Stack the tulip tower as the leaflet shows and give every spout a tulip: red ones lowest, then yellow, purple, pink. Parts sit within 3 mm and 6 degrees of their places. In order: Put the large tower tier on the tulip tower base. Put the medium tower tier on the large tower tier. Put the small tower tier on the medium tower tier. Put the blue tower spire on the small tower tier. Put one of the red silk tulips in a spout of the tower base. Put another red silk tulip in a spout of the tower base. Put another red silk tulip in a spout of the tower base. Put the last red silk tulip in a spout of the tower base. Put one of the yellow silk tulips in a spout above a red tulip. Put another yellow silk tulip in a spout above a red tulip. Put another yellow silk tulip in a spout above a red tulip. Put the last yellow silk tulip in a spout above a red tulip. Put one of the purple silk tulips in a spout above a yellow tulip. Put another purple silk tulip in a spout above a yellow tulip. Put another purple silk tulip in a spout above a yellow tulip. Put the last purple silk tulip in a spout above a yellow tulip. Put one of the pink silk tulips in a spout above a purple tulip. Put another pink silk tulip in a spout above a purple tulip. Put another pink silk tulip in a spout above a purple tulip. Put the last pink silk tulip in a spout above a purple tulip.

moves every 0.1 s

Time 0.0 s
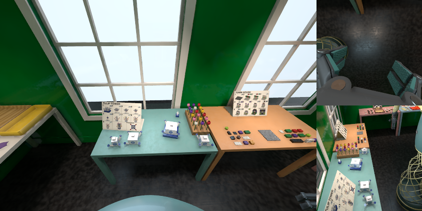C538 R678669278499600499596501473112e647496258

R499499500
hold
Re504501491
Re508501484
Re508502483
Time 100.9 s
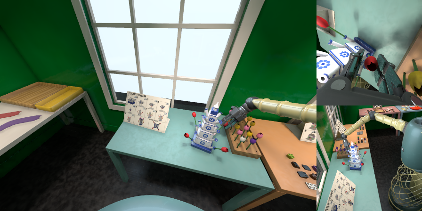C538 R627659395447584495582550470043e663560289

hold
R501496501
R506489502
R512480504500500499500
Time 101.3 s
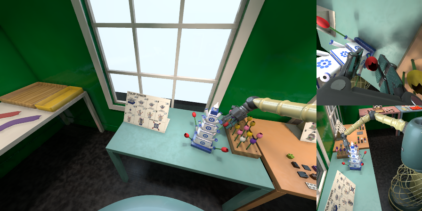C538 R628657396447584495581550470044e663559289

R516473505500500498500
R515471505501500496500
R513474504503500491500
R512475502504499485500e498472491
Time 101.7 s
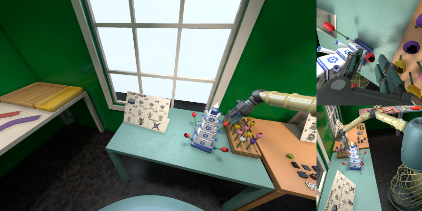C538 R635646398453588497585545471044e662552287

R514475498505499481500
R519478495506499480500
R524485491506499479500
R525495489505499480500
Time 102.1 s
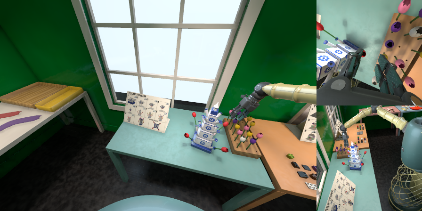C538 R644638396479598504595521475044e661538282

R521504490504499482500
R515513492503499486500e497489496
R509521495503500490500e499498501
R506524497502500494500e499503505
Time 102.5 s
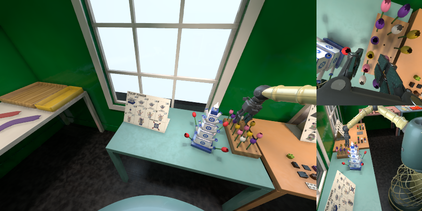C538 R651642392500600510597502477044e660532279

R502521499e498505507
R500515500e499506505
R499506500e500503503
Re500500501
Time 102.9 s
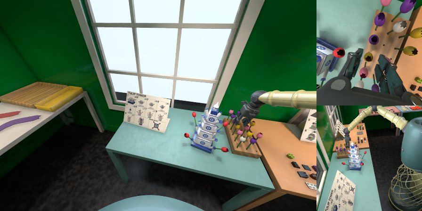C538 R652649392502599510597500477044e660534281

hold
hold
R499509500
R499519500
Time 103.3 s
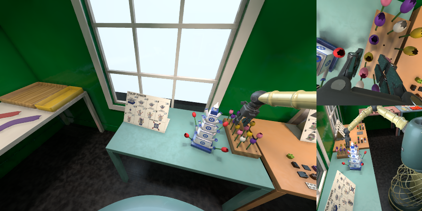C538 R651650392502599510597500477044e660534282

R499525500e500512508
R499526500e501514508
R499522500e500511507
R499515500e500508505
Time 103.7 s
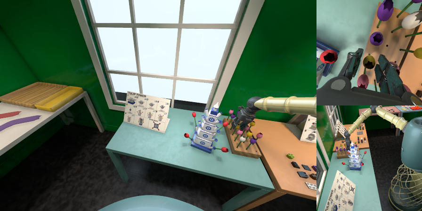C538 R651661392502599510597500477044e660539285

R499507499
hold
hold
R500500500500500500481
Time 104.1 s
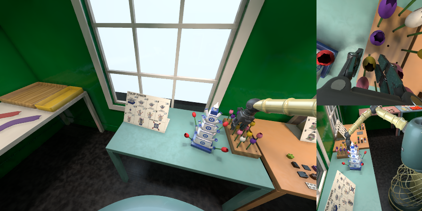C538 R651663392502599510597500477044e660540285

hold
hold
R499499500
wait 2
R499488500
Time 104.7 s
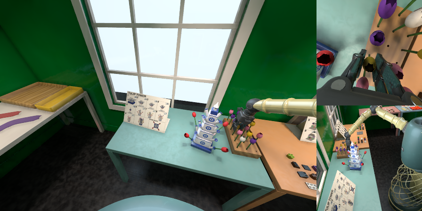C538 R651663392502599510597500477028e660540285

R499476500
R499466500
R497460499e500483488
R489454497e499478485
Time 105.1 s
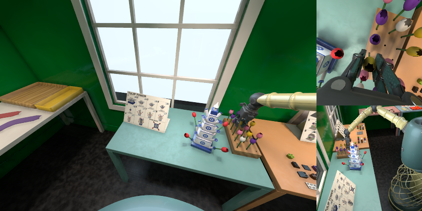C538 R651652392502599511597500477028e660534281

R479449493e497473484
R468449487e495469483
R459453482e493469482
R455459477500500498500e491468481
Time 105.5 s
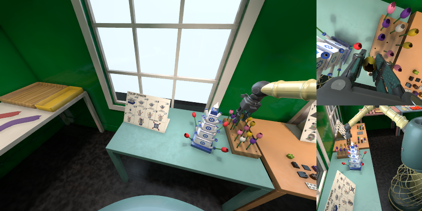C538 R639629387502599511597500477028e658521274

R454463473500500496500e489466481
R453466469501499494500e485462482
R451470467503499492500e480460483
R450473465504500490500e475458485
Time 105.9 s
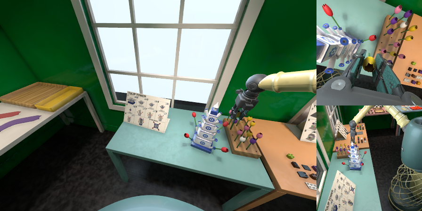C538 R619615375511598515597492477028e651505265

R450476465503500489500e470459489
R449480466503499489500e464459494
R446484468504499489500e459460500
R443488471504500489500e452461508
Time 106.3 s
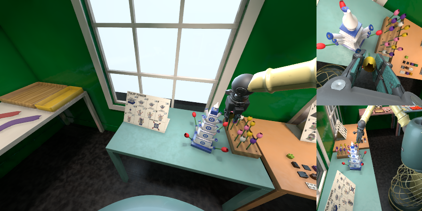C538 R598606360527594522595478477028e637487262

R440492475504500489500e444463516
R439498484503499489500e436469526
R437503492503499489500e432477536
R438510503503499490500e435491546
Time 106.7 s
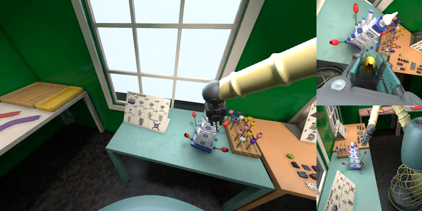C538 R572604353542586528590464476028e610474273

R442514513504500491500e435499550
R447520521503500493500e436506550
R451525526502499495500e441514549
R463529529e457520543
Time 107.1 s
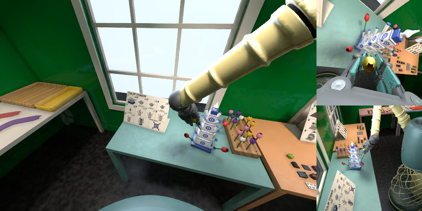C538 R549612361552579532585454474028e582476294

R477530527e473523537
R493528520e487520527
R504523512e497515517
R507515506e503510510
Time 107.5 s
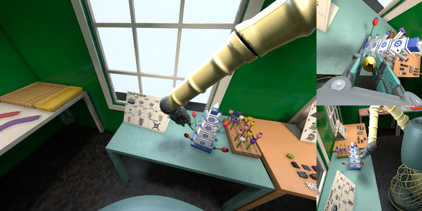C538 R543623369552579532585454474028e574485306

R507509502e503505505
R505505501e502503502
R502503501e502502501
R501501500e501501501
